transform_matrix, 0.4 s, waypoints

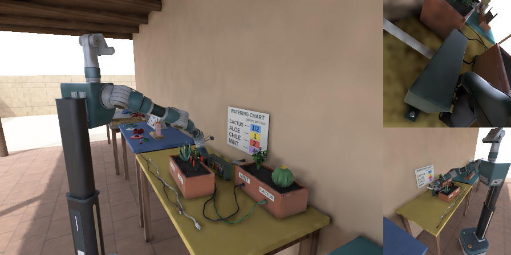R 523 -465 27, 10 4 -99, -72 -69 -10, 1, tips 19 34 106, 19 57 106, 7 45 62, -10 43 56, -22 42 51. Base. Camera -773 -871 626, 91 36 -23, 37 -93 -1
matrix: 0.685 -0.721 0.102 0.523 -0.727 -0.685 0.038 -0.465 0.042 -0.100 -0.994 0.027; gripper: 0.001; thumb: 0.019 0.034 0.106; index: 0.019 0.057 0.106; middle: 0.007 0.045 0.062; ring: -0.010 0.043 0.056; little: -0.022 0.042 0.051
base: 0.000 0.000 0.000

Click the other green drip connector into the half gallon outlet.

matrix: 0.684 -0.723 0.100 0.522 -0.728 -0.684 0.039 -0.464 0.040 -0.099 -0.994 0.028; gripper: 0.003; thumb: 0.019 0.033 0.106; index: 0.020 0.058 0.107; ring: -0.010 0.043 0.055; little: -0.021 0.042 0.051
